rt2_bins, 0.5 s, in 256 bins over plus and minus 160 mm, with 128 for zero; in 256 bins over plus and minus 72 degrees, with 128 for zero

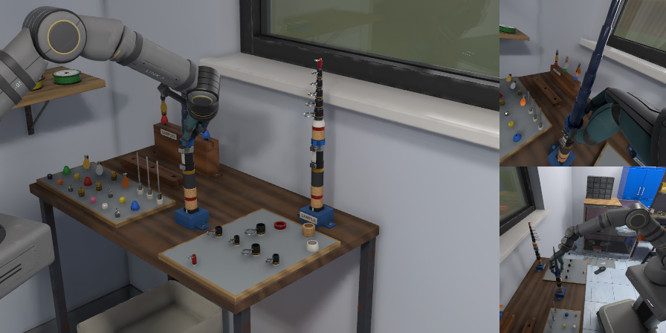R 595 -138 207, 0 47 -88, 100 1 0, 14, tips 12 20 104, 12 55 105, 5 37 58. Base. Camera -677 -905 748, 83 41 -38, 43 -90 -2

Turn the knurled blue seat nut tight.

0 125 129 127 127 129 51 254 128 129 128 128 128 128 128 128 126 128 128 128
